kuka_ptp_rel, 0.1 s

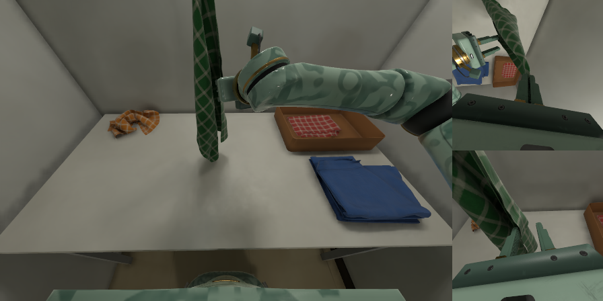R joints 100 26 -83 117 65 -96 107, 559 -14 347, 84 24 -48, 28 -96 0, 35. L joints 148 7 -109 48 158 -100 168, 578 46 600, 48 -25 -84, 88 17 45, 2. Torso joints 320. Base. Head 0 49. Camera 151 0 553, 66 0 -75, 0 -100 0

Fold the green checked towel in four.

R: PTP_REL {A1 -0.14, A2 0.24, A3 -0.07, A4 0.52, A5 -0.08, A6 -0.23, A7 0.32}
L: GRIP(4.8)
